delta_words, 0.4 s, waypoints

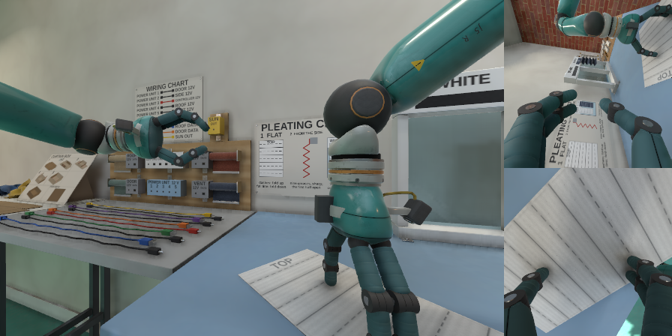R 121 166 230, -2 100 -1, 0 -1 -100, 114, tips 0 -67 145, 12 65 147, -12 64 147. L -109 -64 407, 100 0 0, 0 100 -9, 33, tips 0 26 145, 12 -24 147, -12 -24 146. Base. Head 0 0. Camera 982, 0 0 100, 100 0 0

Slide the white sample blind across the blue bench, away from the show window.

R right 1 up 2 near 1 tipnear 6 close 15t500505502i500499500m500500500 L right 0 open 1t500500500i500500500m500500500 B500500500
